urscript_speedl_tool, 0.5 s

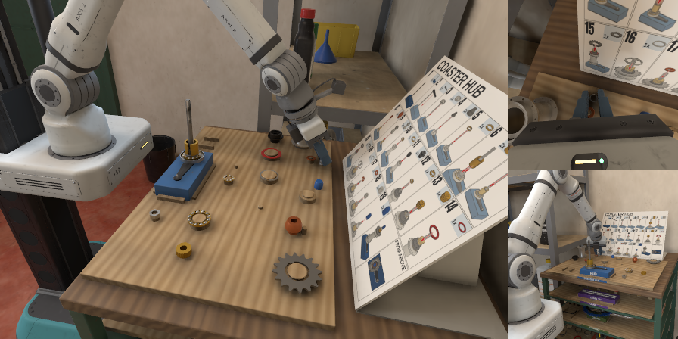R 176 349 634, 50 86 8, 15 0 -99, 17. Camera 1241, 2 52 85, 100 -4 0

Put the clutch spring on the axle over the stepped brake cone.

speedl(in_tool([0.008, -0.001, -0.018, 0.00, 0.00, 0.00]), a=5)
rq_move(233)
